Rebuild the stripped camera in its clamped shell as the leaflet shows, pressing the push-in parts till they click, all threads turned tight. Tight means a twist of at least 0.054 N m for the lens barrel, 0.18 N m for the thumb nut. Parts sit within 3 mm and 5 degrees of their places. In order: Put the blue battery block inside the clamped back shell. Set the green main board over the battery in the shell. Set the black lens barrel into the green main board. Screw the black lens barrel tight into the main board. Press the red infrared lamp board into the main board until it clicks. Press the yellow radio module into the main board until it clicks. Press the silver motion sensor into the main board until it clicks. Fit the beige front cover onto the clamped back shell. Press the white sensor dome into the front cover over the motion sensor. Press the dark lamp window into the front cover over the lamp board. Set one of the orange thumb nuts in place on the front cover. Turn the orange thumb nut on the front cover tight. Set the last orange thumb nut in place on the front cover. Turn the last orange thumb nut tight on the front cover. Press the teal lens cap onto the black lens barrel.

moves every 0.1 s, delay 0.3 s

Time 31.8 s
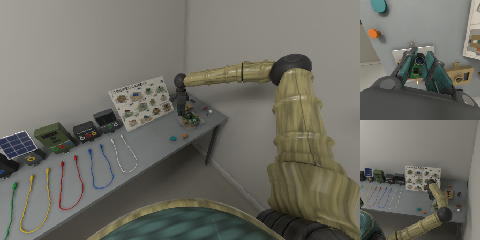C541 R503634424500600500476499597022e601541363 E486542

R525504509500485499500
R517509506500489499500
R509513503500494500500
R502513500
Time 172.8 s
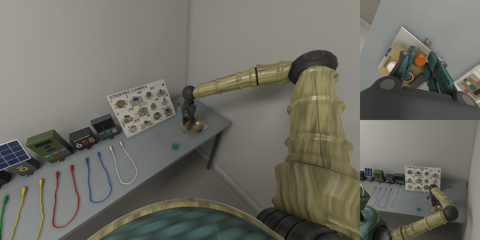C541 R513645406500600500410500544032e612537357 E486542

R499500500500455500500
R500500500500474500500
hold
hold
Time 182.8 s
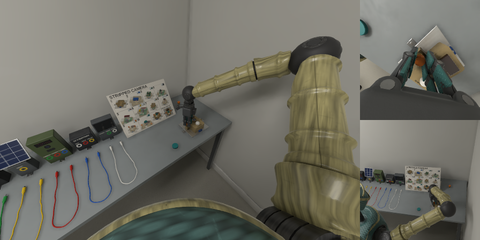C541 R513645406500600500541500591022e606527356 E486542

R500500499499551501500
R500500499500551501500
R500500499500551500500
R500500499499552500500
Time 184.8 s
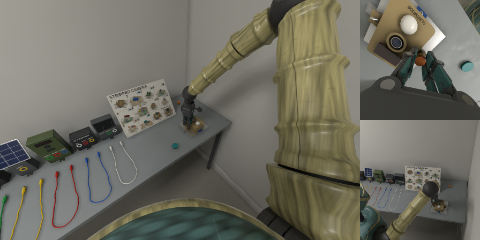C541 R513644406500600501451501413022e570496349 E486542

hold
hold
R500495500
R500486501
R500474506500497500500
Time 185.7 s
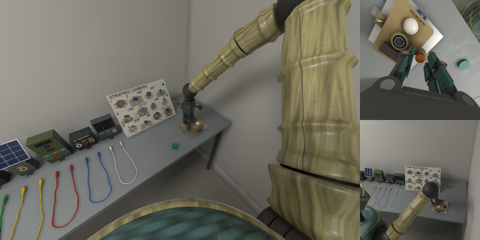C541 R514638407500600500453500412032e572494347 E486542

R509501549500482500500
R507500547500482500500
R503501546501482500500
R496503546501482500500
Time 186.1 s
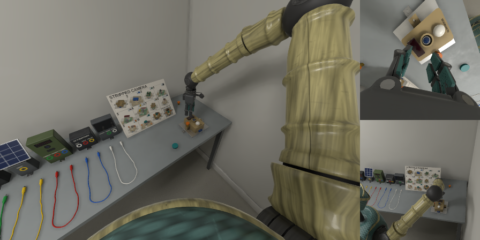C541 R517631423500600500473500404047e580500350 E486542

R489504544501482500500
R482504543501482500500
R477504542501482500500
R475505543501482500500
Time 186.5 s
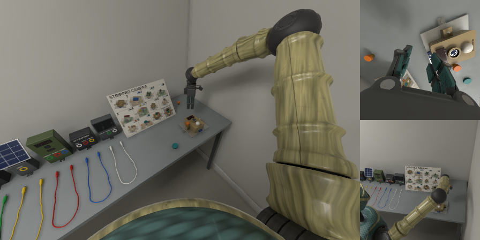C541 R519631441500600499496499400047e580514359 E486542

R475506543501482500500
R475506542501481500500
R475506542502482500500
R476509540502483500500
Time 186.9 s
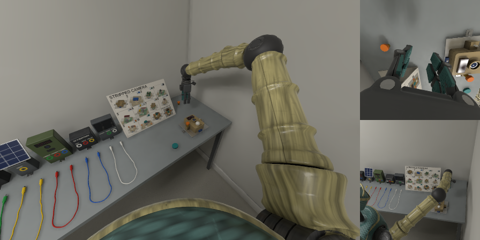C541 R510633463500600499527499404047e569530369 E486542

R479514535501485500500
R486519521501491500500
R493521508
R498516501
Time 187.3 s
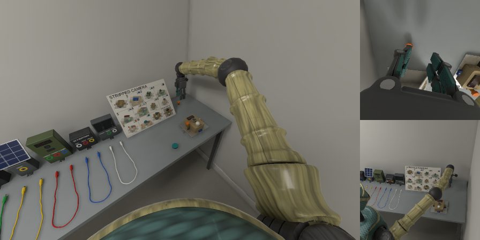C541 R501635479500600499549499413047e550550376 E486542

R500509500
R499504500
hold
R500500499
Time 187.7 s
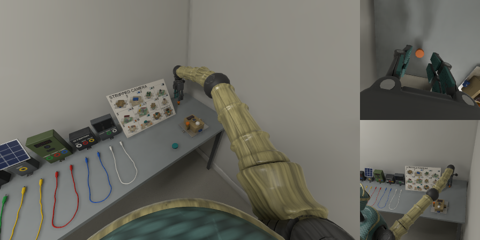C541 R497643487500600499559500419047e541562378 E486542

hold
hold
R499503500500499500500
R500508500
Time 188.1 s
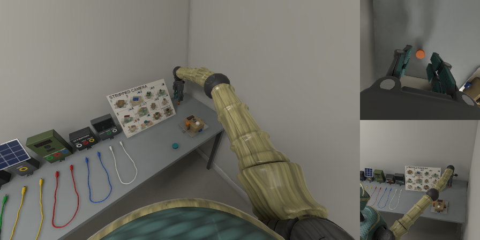C541 R497645487500600500559500419047e541563378 E486542

R500514500
R500517500
R500514500
R500509500
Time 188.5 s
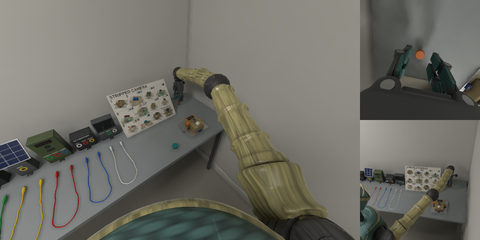C541 R497646487500600500560500420047e541564378 E486542

hold
R499501500
hold
hold
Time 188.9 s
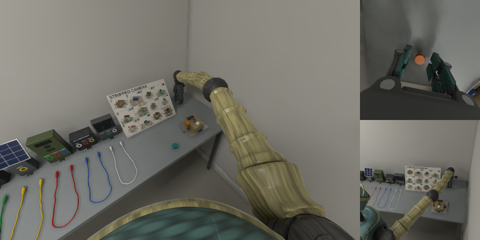C541 R497652487500600500560500420047e540568378 E486542

R500499499500501500464
hold
hold
R500498500
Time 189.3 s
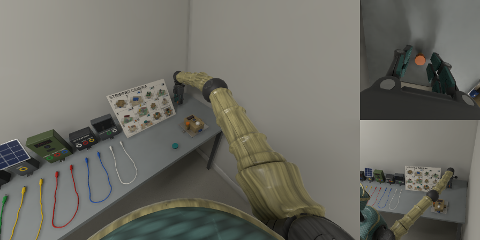C541 R497653487500600500560500420047e540568378 E486542

R500491500
R500481500
R501466498501499499500
R502457494500498499500
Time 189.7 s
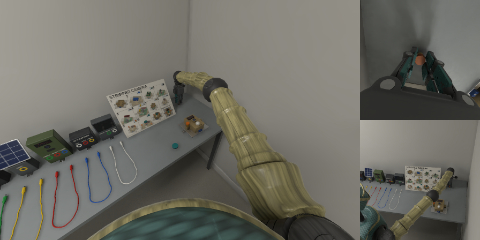C541 R497653487500600500559500419022e540568378 E486542

R510461484500494500500e527454494
R518474472500490501500
R525484463499487501500
R528491457499485500500
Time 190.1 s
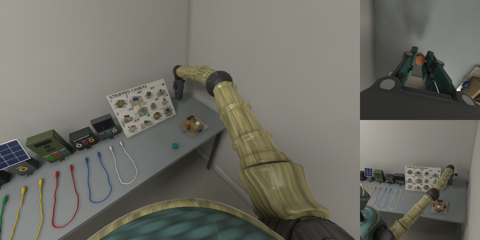C541 R497640486501600500560500420022e544558377 E486542

R529495454499484500500
R529496453499484500500
R530496454499483500500
R530496455499483500500
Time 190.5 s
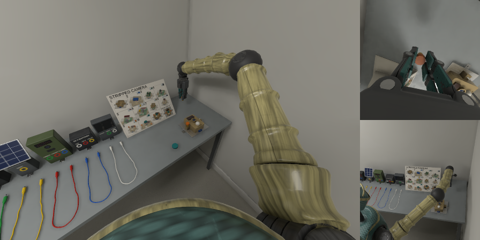C541 R507632471500600501574501433022e565537372 E486542

R530497454498484500500
R529496454498484500500
R529496454499483500500
R530497455499483500500
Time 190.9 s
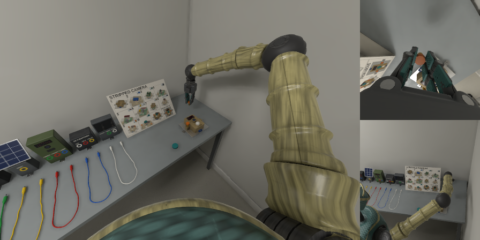C541 R520630451500600502588501453022e589526363 E486542

R525504463499487499500e533495479
R516512474499491499500
R508516486499495499500
R502515496
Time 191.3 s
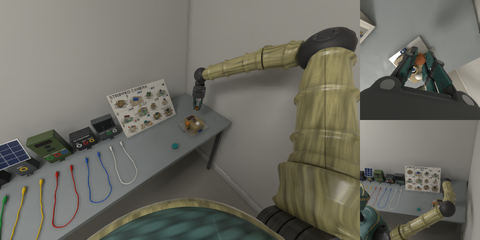C541 R532629434500600501596501473022e610521351 E486542

R500512499
R500510500
R500506500
hold
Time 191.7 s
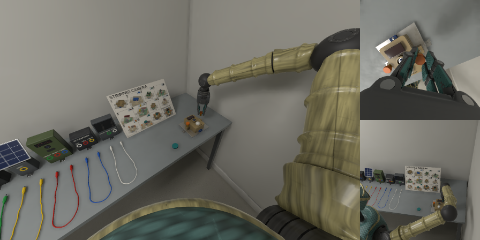C541 R538634424500600500599500485022e615522349 E486542

hold
hold
hold
hold
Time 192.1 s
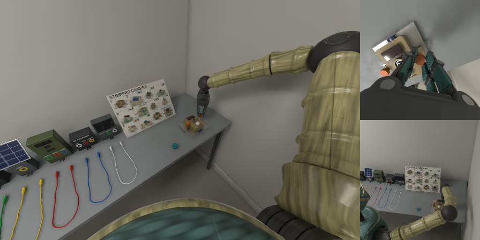C541 R538638424500600500599500485022e614523350 E486542

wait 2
R499500499
R498503499
R498506499
R498506500
R499506500
R500506500
R500506499
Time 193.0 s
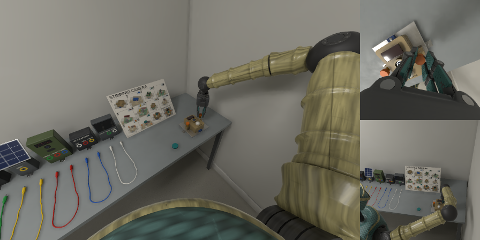C541 R538639424500600500599500485022e614524350 E486542

R499507499
R499506499500499501500
R499503499
R499502499
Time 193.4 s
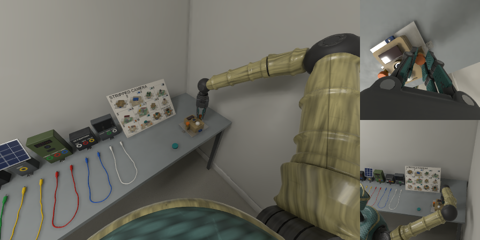C541 R538642424500600500599500485022e613525351 E486542

hold
hold
R499502499500520500500
R499502499500539500500
R499502499500545500500
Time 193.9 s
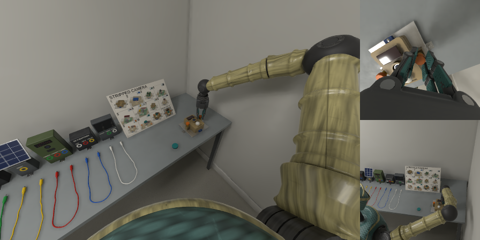C541 R538643424500600500599500485022e613526351 E486542

R499502499500546500500
R499502499500546501500
R499502499500546501500
R499502499500546500500
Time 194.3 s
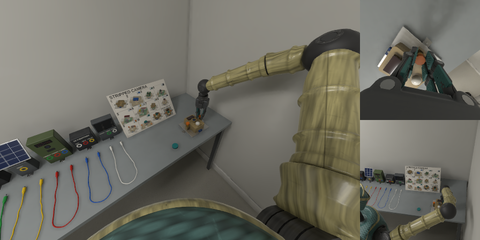C541 R538643424500600501582500443022e610522351 E486542

R499502499499546500500
R499502499499546500500e477482500
R499502498500547500500
R499502498499547500500
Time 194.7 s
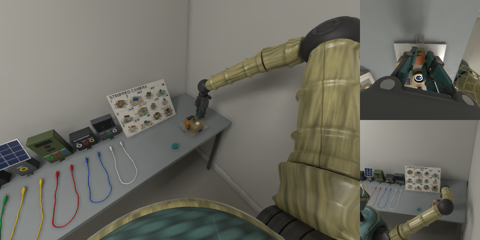C541 R538643424500600501526501403022e603515351 E486542

R499501498499543500500
R499501498499527499500
R499501498499510499500
hold
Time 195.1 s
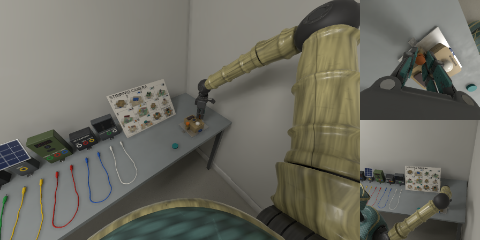C541 R538643424500600501458500409022e594507351 E486542

hold
R499501498499500500510
hold
hold
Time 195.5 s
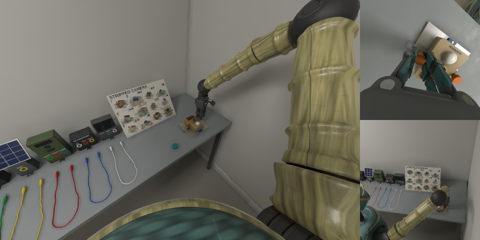C541 R538643424500600501437501422022e589505350 E486542

hold
R500500500500496500500
R500500500500477500500
R500500500500456500500
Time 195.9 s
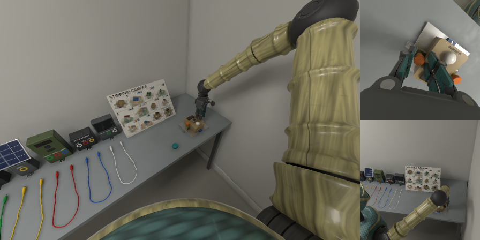C541 R538643424500600500437500422032e589505351 E486542

R500499500500447501500
R500500500500446501500
R499500500501446500500
R499499500501446500500
